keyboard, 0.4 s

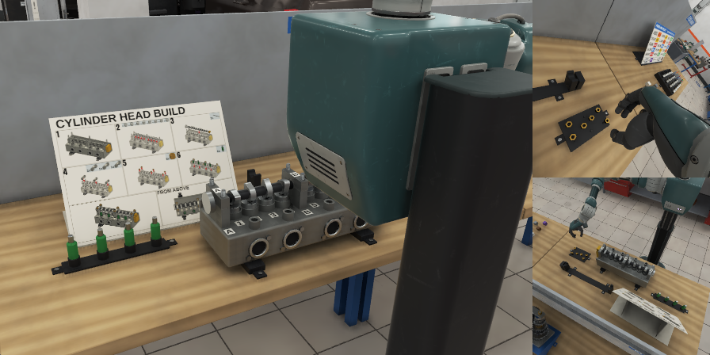R 407 429 1273, 0 100 0, 48 0 88, 29, tips 15 24 125, 24 69 126, 7 68 125, -10 40 66, -21 39 60. Base. Camera 640, 1 42 91, 100 -3 0

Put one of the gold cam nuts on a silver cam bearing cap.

> d55 f55 w36 q4 j1
